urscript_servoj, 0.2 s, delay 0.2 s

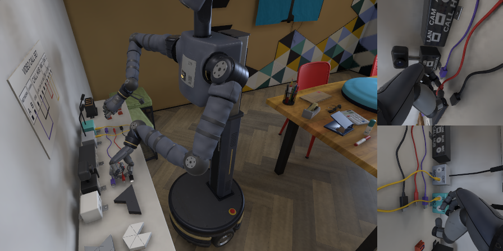R joints 88 72 -129 129 1 -53 50, 458 -319 79, 36 -47 -81, 79 62 0, 11, tips 17 29 107, 17 65 108, 6 44 74, -10 40 66, -22 39 59. L joints 34 19 -68 101 -13 -102 39, 500 128 24, 8 61 -79, -99 13 0, 1, tips 18 -35 107, 18 -57 108, 7 -44 65, -10 -41 58, -21 -40 53. Torso joints 726. Base. Camera 523 799 710, -37 -74 -57, -89 46 -2
servoj([1.5396, 1.2510, -2.2555, 2.2517, 0.0147, -0.9318, 0.8758]) # right
rq_move(226) # right
set_thumb([0.017, 0.029, 0.107]) # right
set_index([0.017, 0.065, 0.108]) # right
set_middle([0.006, 0.044, 0.074]) # right
set_ring([-0.010, 0.040, 0.066]) # right
set_little([-0.022, 0.039, 0.059]) # right
servoj([0.5996, 0.3398, -1.1876, 1.7666, -0.2194, -1.7756, 0.6826]) # left
rq_move(253) # left
set_thumb([0.018, -0.035, 0.107]) # left
set_index([0.018, -0.057, 0.108]) # left
set_middle([0.007, -0.044, 0.065]) # left
set_ring([-0.010, -0.041, 0.058]) # left
set_little([-0.021, -0.040, 0.053]) # left
set_torso([0.726])
set_base([0.000, 0.000, 0.0000])

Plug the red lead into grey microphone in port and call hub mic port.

servoj([1.3916, 0.7564, -2.0432, 2.1675, 0.3243, -1.6291, 1.2440]) # right
set_thumb([0.017, 0.028, 0.107]) # right
set_ring([-0.010, 0.040, 0.065]) # right
set_little([-0.021, 0.039, 0.059]) # right
servoj([0.5808, 0.6229, -1.1195, 1.9685, -0.1067, -1.6014, 0.5784]) # left
rq_move(255) # left
set_thumb([0.018, -0.040, 0.103]) # left
set_index([0.019, -0.052, 0.105]) # left
set_middle([0.007, -0.045, 0.063]) # left
set_ring([-0.010, -0.041, 0.057]) # left
set_little([-0.021, -0.041, 0.052]) # left
set_base([0.000, 0.000, -0.0006])
